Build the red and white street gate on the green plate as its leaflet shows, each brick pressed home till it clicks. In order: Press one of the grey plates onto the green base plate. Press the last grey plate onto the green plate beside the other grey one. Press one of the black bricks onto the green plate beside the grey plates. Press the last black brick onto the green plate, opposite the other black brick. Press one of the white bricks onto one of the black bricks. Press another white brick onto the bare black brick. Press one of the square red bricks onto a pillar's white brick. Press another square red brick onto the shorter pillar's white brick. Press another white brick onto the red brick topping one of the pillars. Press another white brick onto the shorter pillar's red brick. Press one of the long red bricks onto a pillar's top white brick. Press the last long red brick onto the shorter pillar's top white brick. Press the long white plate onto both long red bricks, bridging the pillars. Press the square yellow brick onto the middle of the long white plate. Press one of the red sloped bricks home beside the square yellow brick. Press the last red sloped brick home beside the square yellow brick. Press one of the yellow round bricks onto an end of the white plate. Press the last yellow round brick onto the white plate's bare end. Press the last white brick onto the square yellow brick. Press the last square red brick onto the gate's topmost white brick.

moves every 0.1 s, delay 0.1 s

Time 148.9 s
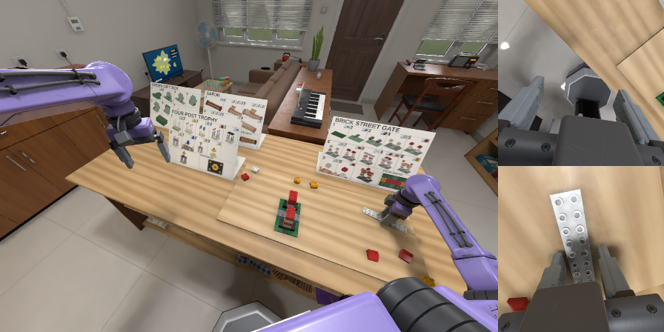C544 R643661336500600500559500581044e624604255 L425584342500600500597500525094e421515259

R500502500500500500500
hold
hold
hold
R500499500500500500460
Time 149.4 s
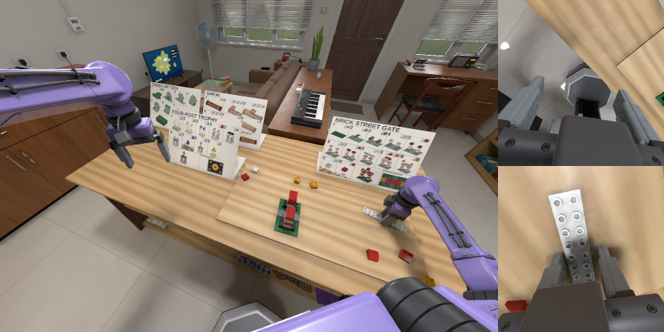C544 R643662336500600500559500581044e624604255 L425584342500600500597500525094e421515259

R500499500500500500460
R500500500500500500460
R500500499500500500490
R500500499500500500490
R500500499500500500490
hold
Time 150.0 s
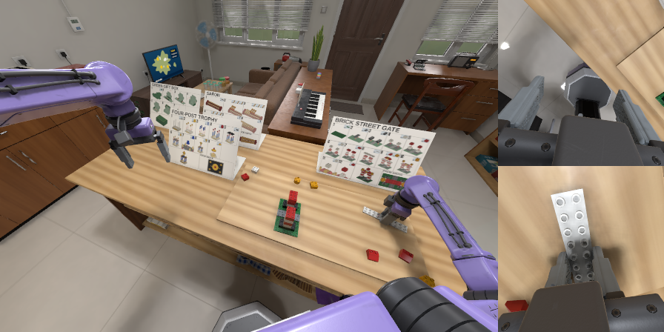C544 R643661336500600500559500581031e624604254 L425584342500600500597500525094e421515259

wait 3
R490488501500501500500
R478477501500504500500
R460467502500511500500e505489495
R444464502500519500500e506486496
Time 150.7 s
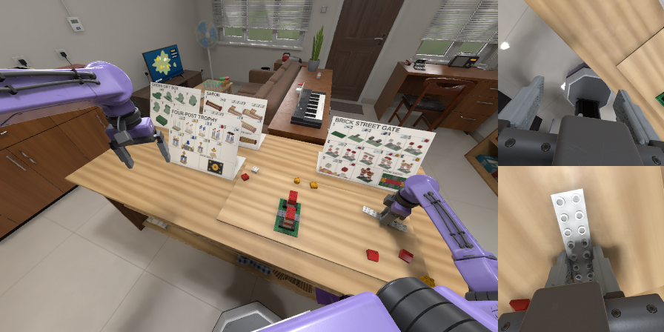C544 R641659336500600500560500580031e624603254 L425584342500600500597500525094e421515259

R432464502500525500500e507483500
R425467502499528500500e508479505
R422470502499529501500e508476511
R421472502499529501500e508472518
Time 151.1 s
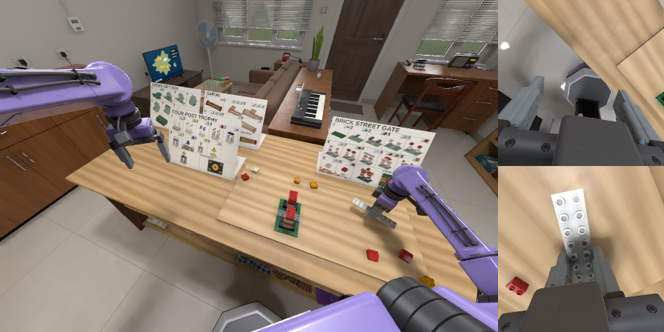C544 R623648337501600501576499565031e626599253 L425584342500600500597500525094e421515259

R420473502500530502500e507468523
R419475501500530501500e505465530
R418476501500530501500
R418477501499530501500
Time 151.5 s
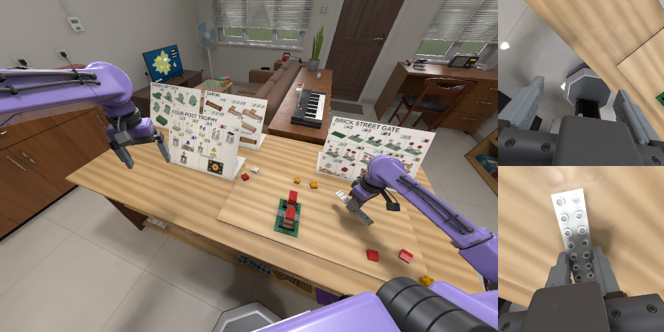C544 R599640338501600501592499538031e628590259 L425584342500600500597500525094e421515259

R419479502499530501500
R419480502500530501500
R418482502500530501500
R419484501500529501500
